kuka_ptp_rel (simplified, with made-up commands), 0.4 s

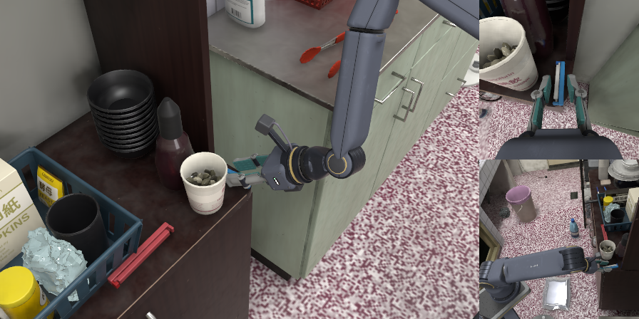R joints 47 69 28 124 10 -68 151, 552 -191 23, 72 -41 -55, -49 -87 0, 30. Camera 590 407 720, -5 -67 -74, -100 7 0

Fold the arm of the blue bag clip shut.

PTP_REL {A1 1.30, A2 -5.94, A3 2.15, A4 7.92, A5 2.40, A6 -2.14, A7 0.27}
GRIP(70.1)
